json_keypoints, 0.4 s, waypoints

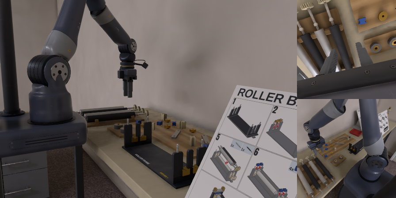R 435 166 142, -1 -1 -100, -5 -100 1, 43. Base. Camera -94 -979 337, 48 86 -17, 87 -49 0
{"arm": {"points": [435.6, 167.5, 261.6, 436.5, 198.0, 141.3, 433.0, 134.7, 141.9]}, "base": [0.0, 0.0, 0.000]}

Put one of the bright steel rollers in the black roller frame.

{"arm": {"points": [450.4, 240.1, 231.2, 451.7, 271.5, 111.1, 447.6, 208.2, 111.3]}, "base": [0.0, 0.1, 0.000]}
